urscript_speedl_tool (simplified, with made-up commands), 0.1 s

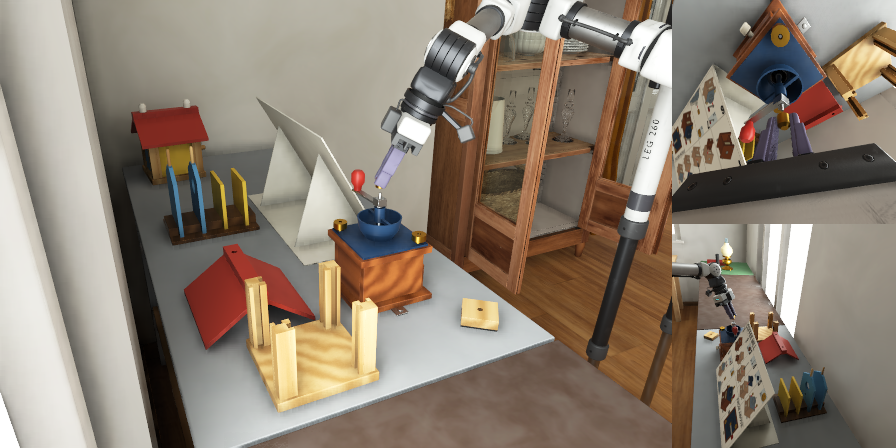R 80 305 846, -43 90 4, -10 0 -100, 17. Base. Camera 1288, 0 42 91, 100 0 0

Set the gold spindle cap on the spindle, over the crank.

speedl(in_tool([0.016, 0.001, 0.037, 0.00, 0.00, 0.00]), a=5)
rq_move(254)
set_base([0.000, 0.000, 0.00])
